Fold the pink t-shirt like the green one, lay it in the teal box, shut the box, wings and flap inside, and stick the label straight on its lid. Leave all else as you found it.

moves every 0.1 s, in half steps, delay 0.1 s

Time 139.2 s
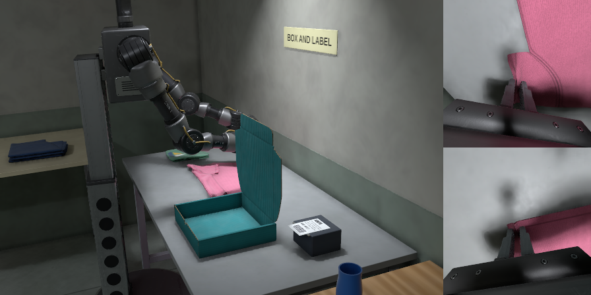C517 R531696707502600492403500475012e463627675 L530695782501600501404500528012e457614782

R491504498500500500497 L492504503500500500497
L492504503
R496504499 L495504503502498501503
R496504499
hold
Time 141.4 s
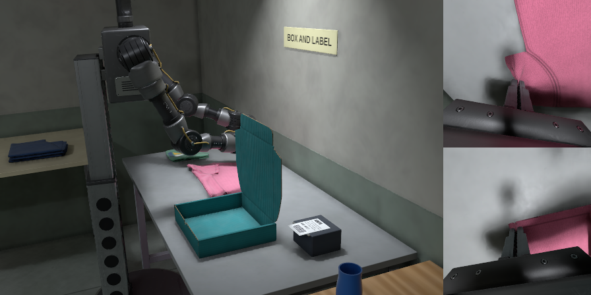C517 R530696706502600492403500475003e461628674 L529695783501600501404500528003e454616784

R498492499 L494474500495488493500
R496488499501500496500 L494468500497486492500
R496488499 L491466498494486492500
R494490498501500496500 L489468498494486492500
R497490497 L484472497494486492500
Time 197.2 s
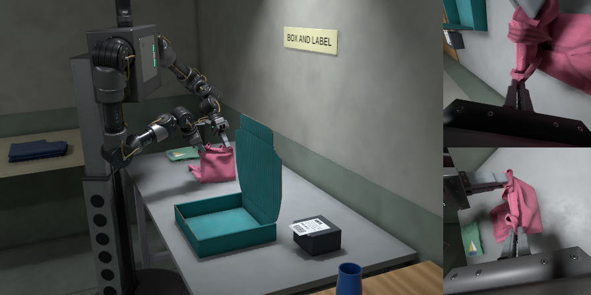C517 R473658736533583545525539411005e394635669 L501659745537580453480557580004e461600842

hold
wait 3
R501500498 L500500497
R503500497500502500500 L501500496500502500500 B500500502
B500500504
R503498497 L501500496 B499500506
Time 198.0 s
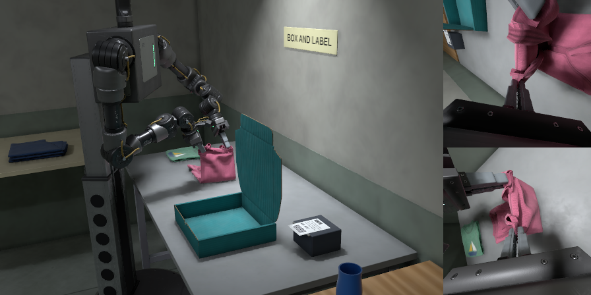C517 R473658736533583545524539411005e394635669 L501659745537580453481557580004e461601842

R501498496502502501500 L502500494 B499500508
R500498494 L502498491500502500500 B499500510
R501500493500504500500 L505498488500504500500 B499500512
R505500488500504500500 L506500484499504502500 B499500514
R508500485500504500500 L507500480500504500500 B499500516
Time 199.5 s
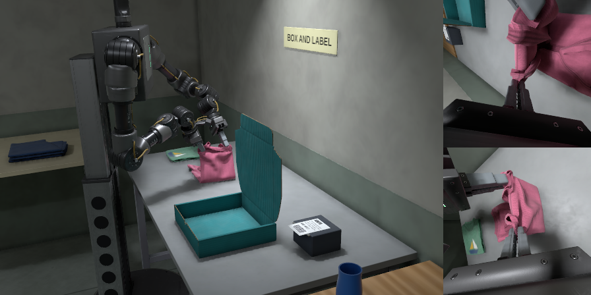C517 R473658740532583546528538412005e405637661 L500659749539580454477557579004e449604841

R509500471500510500500 L513498461500510500500 B498500524
R508500473500510500500 L512498462500510500500 B498500524
R512498471500510500500 L513500461500510500500 B498500524
R509500471500510500500 L514500459500510500500 B498500523
R509500471500510500500 L513500461500510500500 B499500522
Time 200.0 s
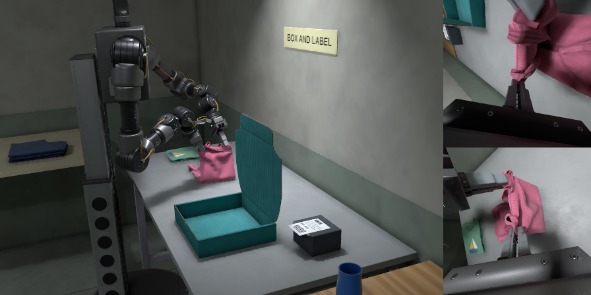C517 R472658740531583546528538412005e411637656 L500658750539580454477557579004e444605838

R509500471501510498500 L512498462500510500500 B499500521
R507498474502510501500 L513500464500510500500 B498500519
R508500473500508500500 L512500465500510500500 B498500518
R507498477500508500500 L511500467500508500500 B499500517
R506500478500508500500 L509498471500508500500 B499500515
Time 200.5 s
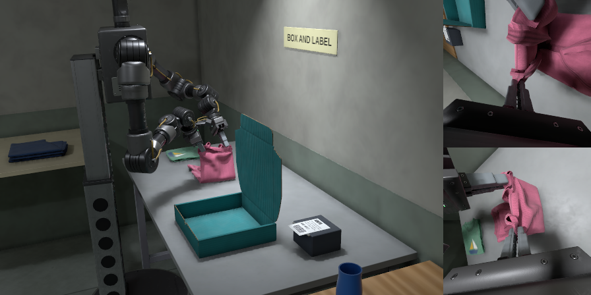C517 R473658739531583546527539412005e421636649 L500659748538580454478557579004e440605835

R510500479500506500500 L509500471500506500500 B499500514
R503500481502506501500e528496477 L510500474500506500500 B499500512
R502500483500506500500e550492470 L505500476498506499500 B499500510
R506500481500506500500e553488470 L504498480500506500500 B499500508
R502498489502504501500e526490483 L506500481500504500500 B500500506
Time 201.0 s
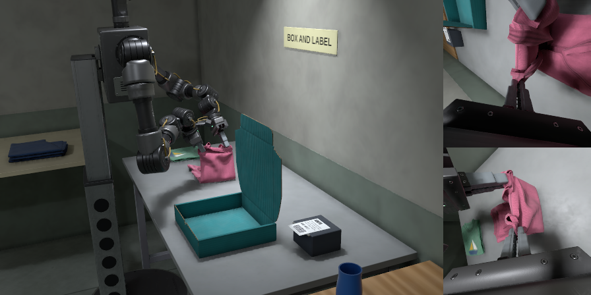C517 R473658738532583545526538411005e435635643 L500659747538580453479557579004e439606832

R501498490e525490487 L505500486500504500500 B500500504
R501498493500502500500e523492489 L504500490
R500500494e521492489 L502498491500502500500
R501500496500502500500e516494490 L501498493500502500500
R498500496e507498495
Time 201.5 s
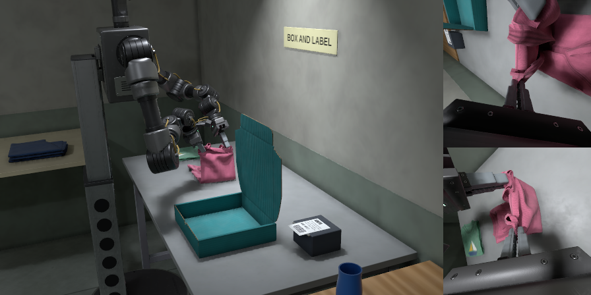C517 R473658737533583545525538411005e443633640 L501659745537580453480557580004e440606830

L501500496
R498498499
hold
L499500502
hold
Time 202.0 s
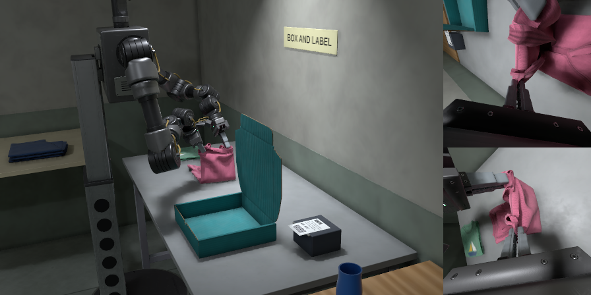C517 R473658736533583545524538411005e443632640 L501658744537580452481557580004e440606830

hold
R500500500
hold
hold
hold
Re495500493
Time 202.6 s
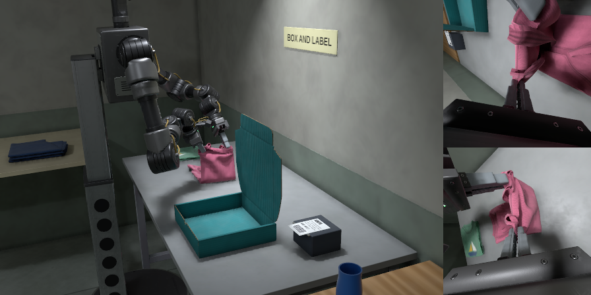C517 R473658736533583545524538411005e443632640 L501659744537580452481557580004e440606830

R498498506 L499500504
R494498516 L495500514
R490500526 L493500523
R489502530 L492502530
R487500533 L492502533
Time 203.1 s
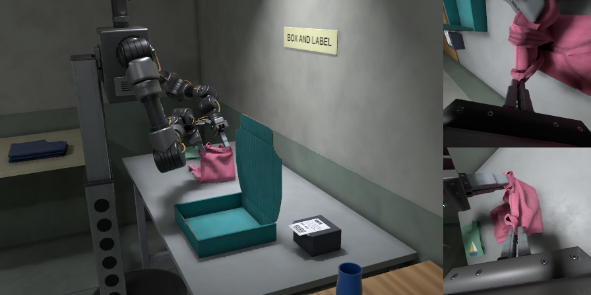C517 R473658738533583545524538411005e450631640 L500659747537580452481557580004e439605832

R487500533 L489502533
R485500535500498503500 L489502533499500502500
R485502535 L488504532
R484504537 L488504535
R490504536 L487506536500502500500
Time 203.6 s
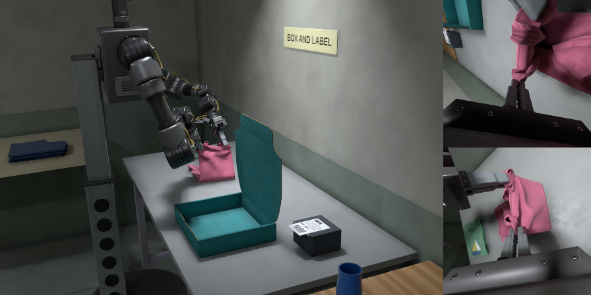C517 R470659747532584545524538411005e456630648 L498659755537580452480557580004e434604838

R488506538 L491508537
R488506538 L490508536
R486506538500500503500 L490506536499500502500
R487506536 L488506535
R487510536497498503500 L488510535502500501500
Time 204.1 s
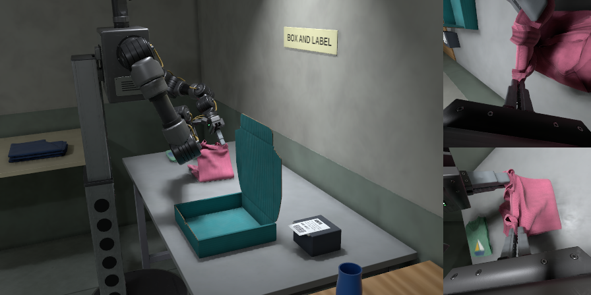C517 R467660756532584544524538411005e460630658 L495661764536580451481557580004e429603844

R490514536495496503500 L490516536503500503500
R488520538493496505500 L490520536
R488524538493498505500 L490524536503500503500
R487528536492496503500 L488526535
R487530533493496505500 L488530532503500503500
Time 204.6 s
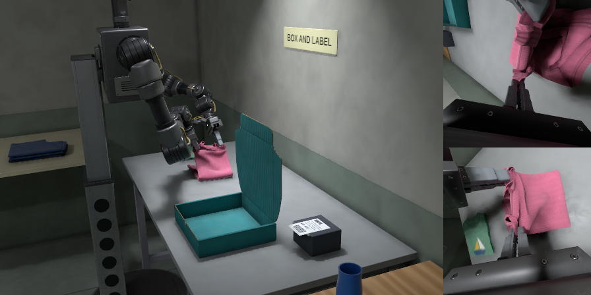C517 R464665766528587541525535410005e450633668 L493665773534581453480556581004e424602849

R489530530493496505500 L489532530
R492532527493498505500 L492532527503498503500
R493532523492498503500 L493532523
R494532519493498502500 L495530517503500503500
R495532514494498500500 L495532514
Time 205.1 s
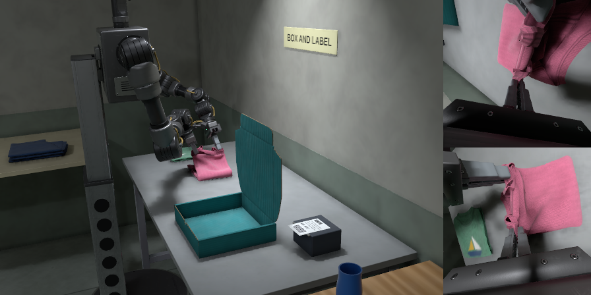C517 R462673773524590536526529408005e442634678 L490673780533583454478554581004e420603850

R495532514496500499500 L497530513504500501500
R495534512494500498500 L495532512504500501500
R496532510495500496500 L496532510
R498532509495500496500 L495534509503500503500
R498532509496500499500 L496532507
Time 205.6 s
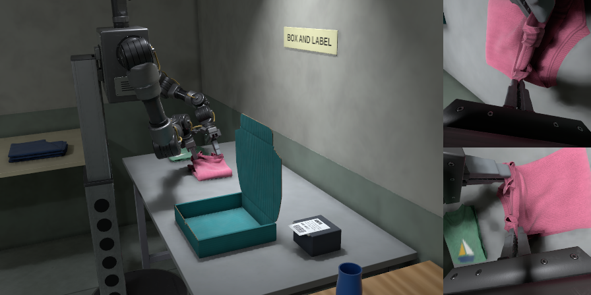C517 R461681777525592531527524407005e441633683 L489681784532584457478551583004e419604849

R498532506496500499500 L498530506503500500500
R497530503496500499500 L498528506503500500500
R499524502 L499522504503500500500
hold
hold
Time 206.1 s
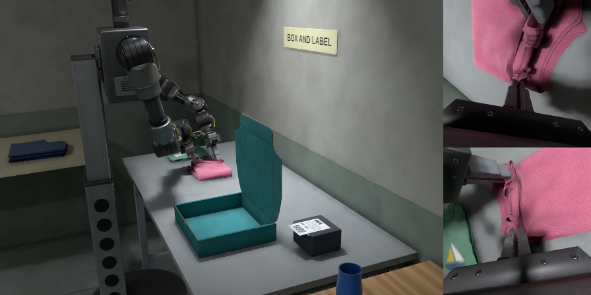C517 R460689778526592528527521406005e439633686 L489688785531585458477549584004e419607847

hold
hold
hold
R499500502498500499510e510496501 L499502502500500500510
R499500502498500499523e514496502 L499500504500500500524
R500498503e510498501 L498498509
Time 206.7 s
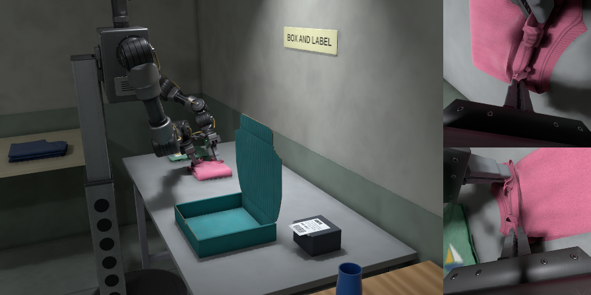C517 R460689778526592528527521406005e440633687 L489689785531586459477549584004e419607847

R500496503e502500501 L498496509
R500492503e502500501 L498494506
R498488499e503500497 L499488502
R498476496500496500500e508500491 L499478504499496502500
R497464492500494500500 L496466510499494504500
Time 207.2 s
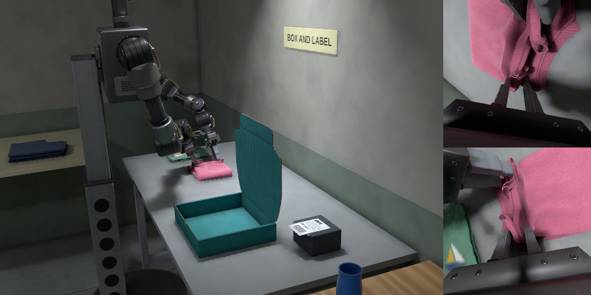C517 R460688779527592527527520406028e441632687 L488687787531586459477549584028e418606848

R498456490501492498500 L494460516499492504500
R498454487501490498500 L494456519496490505500
R502458483500486497500 L490460521495486506500
R506464478498482496504 L490462521496482507504
R511468472495480493500 L487464524496478510500
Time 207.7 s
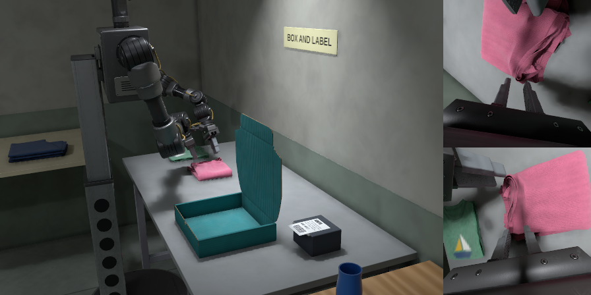C517 R460678776525592530535520409028e445633682 L487678791531586459469550581028e416602853

R513472467492478493506 L487466524495476512506
R517472459492478493500 L485466527495474512500
R521476455495478493500 L480468525496474510503
R524478449495478493500 L478472526498474511500
R526482446494478492504 L477476523498474511500
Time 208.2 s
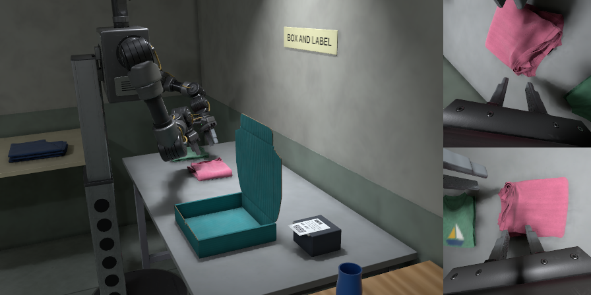C517 R464670767525592531553514416034e447634674 L483669797532587463448549570037e411597859

R529486443494480492500 L477480523495476512500
R530490444495482493500 L477484523496478510503
R530494447494484495500 L479490521498480509500
R528496453494486495500 L480494517496482507500
R518498468 L487496512
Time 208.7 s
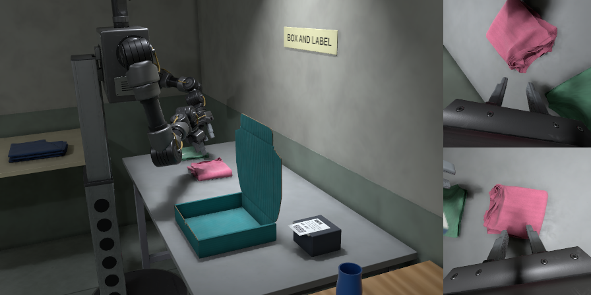C517 R470667754525592531567507426038e441636663 L478665803532589467431546556040e407594863

R506500487498496499500 L495498503499496502500
hold
R502500501
L502500501
hold
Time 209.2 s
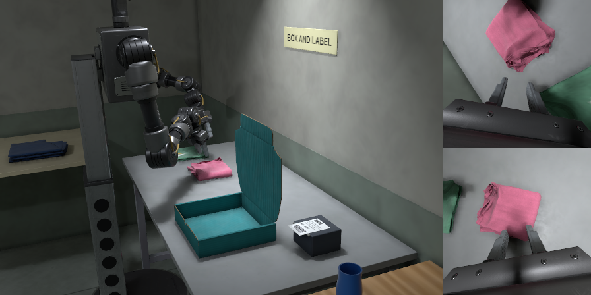C517 R473667750525592530570505429038e438636661 L476664804531589467427545552040e405593864

hold
hold
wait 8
R498502499502506501503 L506500487501506498500
R497506495502510504504 L514500472505514497503
R498508493500514506500 L520502462507518495500
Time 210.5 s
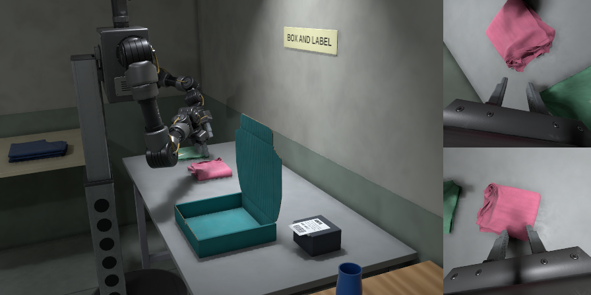C517 R473667750525592530569505428038e439636660 L476664804531589467428545553040e406593863

R497510492499516507503 L520504459505520494504
R497510492501518508500 L520504459507522492500
R495510490501518508500 L523504459508524491500
R494510492501520508500 L523506456508526491500
R497510492501520508503 L521508457507526492503
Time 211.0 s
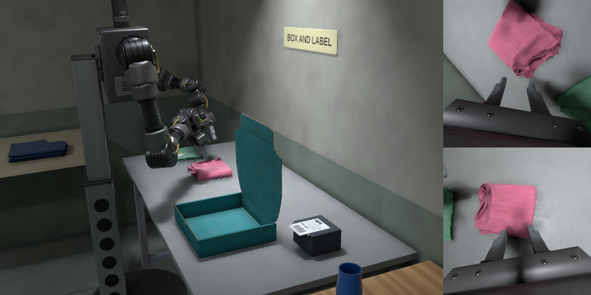C517 R472669748523593527558509419043e438636660 L482665794531589467442545567044e414597858

R497510492501520508500 L524508460507526492500
R495510490501520508500 L524510460509526492500
R495510490501520508500 L521514460509526492500
R495510490501518508500 L522514463508526491503
R495510493499518507500 L522516466507524492500
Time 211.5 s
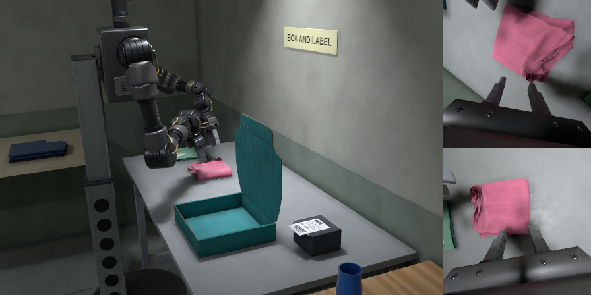C517 R471672745521595524542513410046e437636660 L487668784529590466462543582047e424599851

R495510493499516507503 L521518467505520494500
R498508493500514506500 L521528467504512495500
R497506495500514506500 L521538470
R498504496 L514542481
L509542489
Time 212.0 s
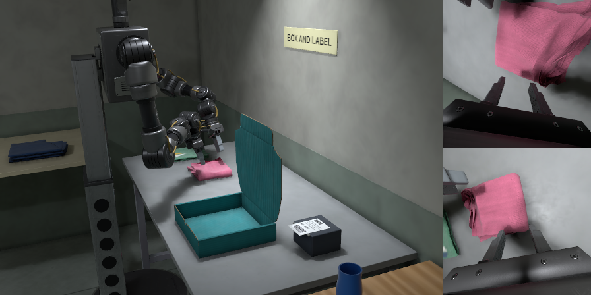C517 R470674744518596521529516406049e435636660 L493674776528590466476541588050e430603843

L503540500
L498534509
L494522516
L494510519
L493502520
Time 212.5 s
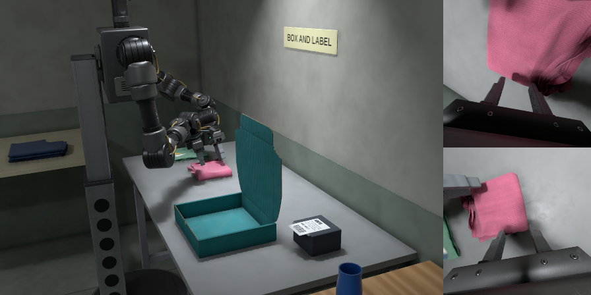C517 R470674744518596521528515405049e435636660 L493683776528590466476541588050e429606841

L494502522
L493504523
L492504525
L492506525
L493508523
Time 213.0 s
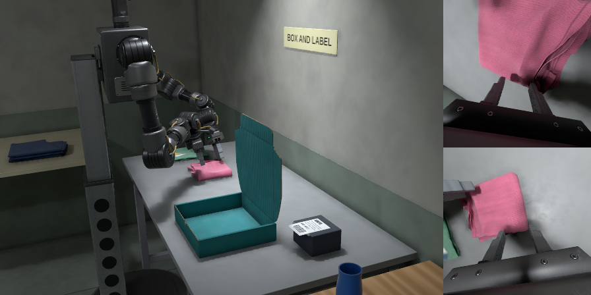C517 R470674744518596521528515405049e435636660 L492684782528590466476541588050e426605844

L493510523
L493510520
L493512517
L494508513
L496490510
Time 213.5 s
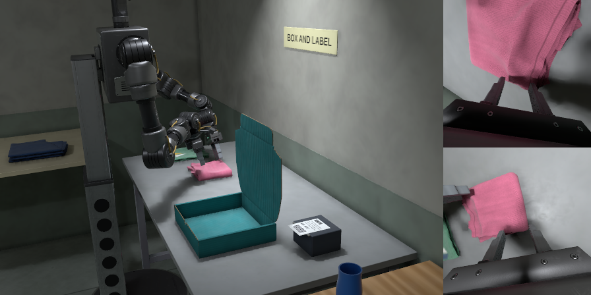C517 R470674744518596521528515405049e435636660 L490686786528590466476541588050e423605846

L499470504
L500458503
L498458499
L500466497503500503500
L501476493507500504500
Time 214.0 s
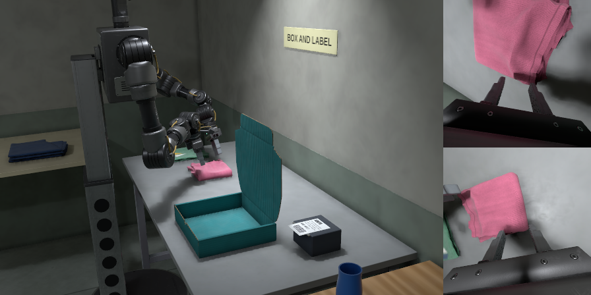C517 R470674744518596521528515405049e435636660 L489681788528590466476541588050e422602849

L502484483512500505500
L502488473515502508500
L507490461516502509500
L510492453516500509500
L511492445516500509500
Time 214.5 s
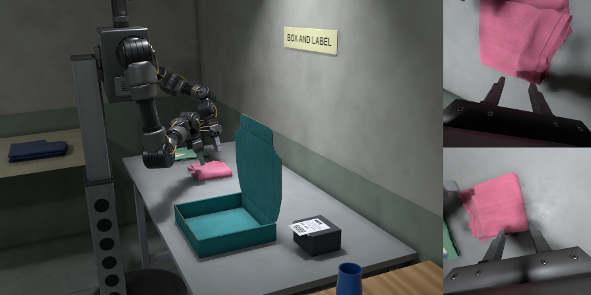C517 R470674744518596521528515405049e435636660 L490675783524594475474531592050e431601845

L512494441515500508500
L512496441515500508500
L511498448513500506500e560486441
L505498467e540484463
hold
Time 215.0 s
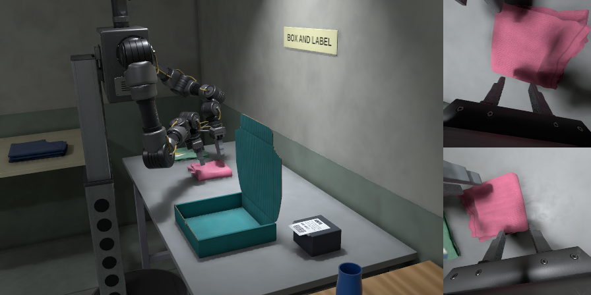C517 R470674744518596521528515405049e436636660 L493674770518597487473518595050e446600829

hold
L499500502
hold
R500504500502500501500 L502502491503500500500
R501510498500500503500 L507504477507502504500e532484470
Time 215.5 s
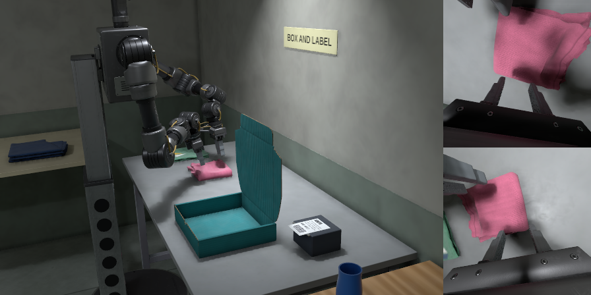C517 R470674744518596521528515405049e435636660 L493674768518598488473517595050e448599828

R503518500 L509506465510502506500e552472450
R504520501499500504500 L512510462512502508500e557468438
R504524501 L510516461515500508500e553472427
R503524503499500504500 L512520462516502509500e548472417
R504526501497502503500 L509522465516502509503e538480414
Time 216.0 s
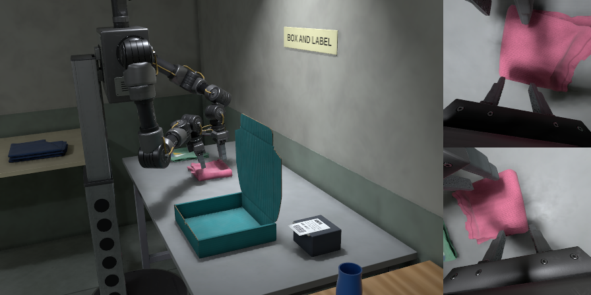C517 R470678744515597521527516405049e431637663 L495677761513599496473507596050e459593816

R502526501499502504500 L509524468516502509500
R502526501499500504500 L508526473516500509500
R502524501499500504500 L507528477513500506500
R503522503499500504503 L506530481512500505500
R503520503499500504500 L503532487510500504500
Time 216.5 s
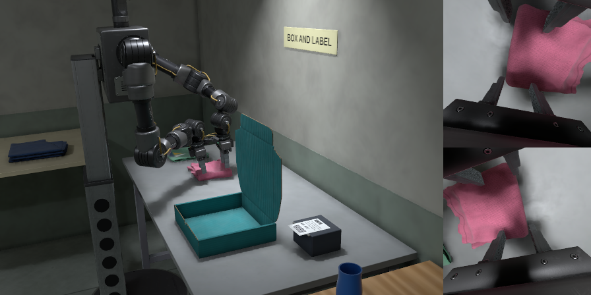C517 R471684744512597519526516405049e426637667 L498682754506599509474493596053e465591795

R502518501 L502528491
R500516500 L501522496
R500514500 L500516500
R500514500 L498512499
R500514500 L500512500
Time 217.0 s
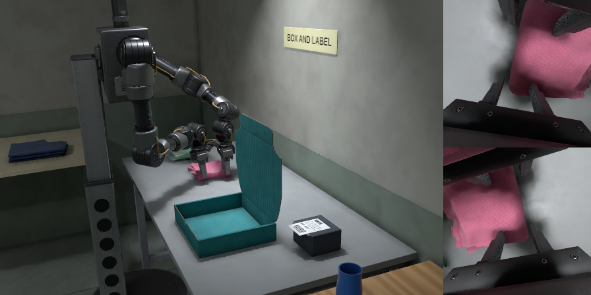C517 R471689745510598519526516405052e424637669 L498689751504599514474487596053e465593785

R500516500 L500514500
R500516500 L500514500
R500514500 L500514500
R500514500 L500514500
R500514500 L498514499
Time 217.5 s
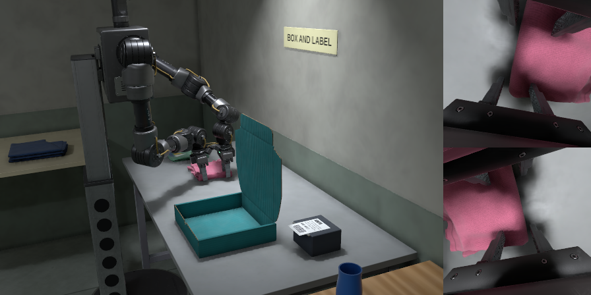C517 R472693745510598519526516405052e424637670 L498693751504599514474487596053e464594784

R500512500 L500510500
hold
L500502500
hold
hold
R499504502500500500495 L500502503500500500495
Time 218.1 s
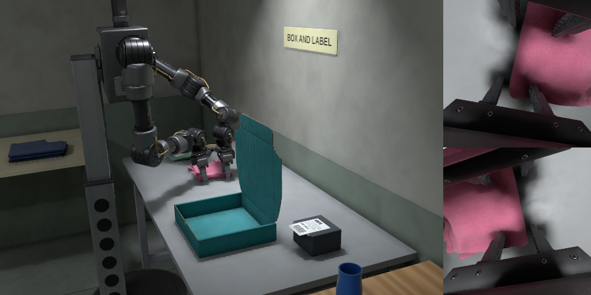C517 R472695745510598519526516405052e423637670 L498695751504599514474487596053e463595783

R499504504500500500491 L499502504500500500491
L499502504
R499502504500500500496 L500502506500500500496
R498502506 L499502507
R498502506500500500496 L499502507500500500496
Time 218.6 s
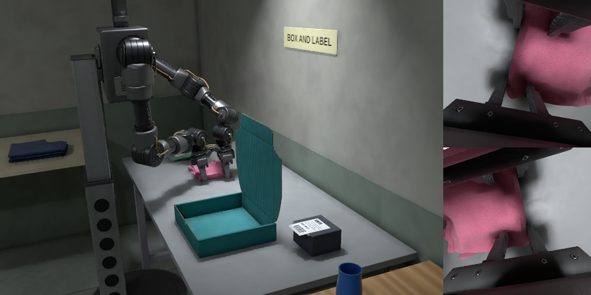C517 R471695745510598519526516405040e424637670 L498695752504599515474487596040e463595783

R500502506 L499502507
R499504504499500502496 L500502506499500502496
R499502504 L499502507
R499502504500500500496 L499502507500500500496
R498502506 L499502507
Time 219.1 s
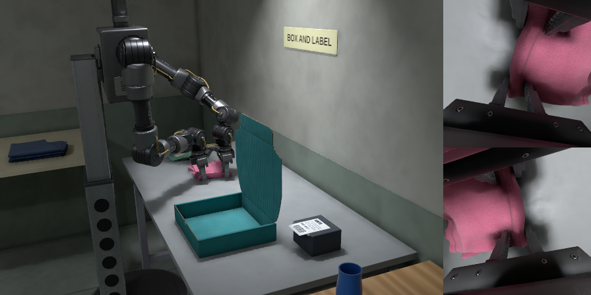C517 R471695747509598519526516405032e424637671 L498694753504599515474487596032e463595784

R498502506500500500496 L500502506500500500495
L499502507
R499502504497500500495 L499502504498500499496
R499502504 L499502507
R499502504500500500495 L500502506500500500495
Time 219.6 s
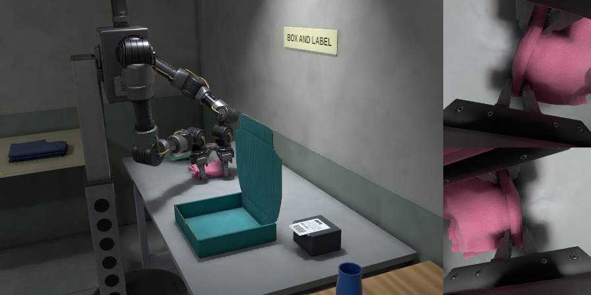C517 R471695748510598519526516405020e425637672 L497694754504599515474486596021e463595786

R499502504 L499502507
R498502506500500500496 L500502506500500500495
R498502506 L499502507
R499502504 L499502507
R500502503 L500502506
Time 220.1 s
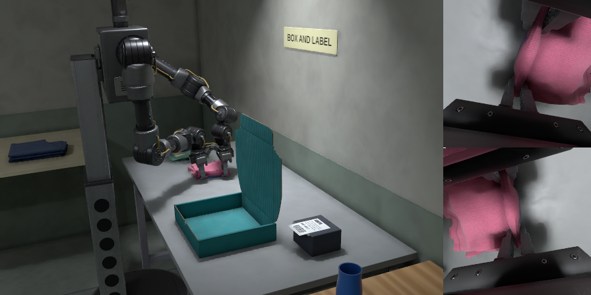C517 R470694749510598519526516405013e425636672 L497694755504599515475487596013e463595788

hold
R499504502499500502495 L502502501500500500496
L502502501500500500504
R500504500
hold
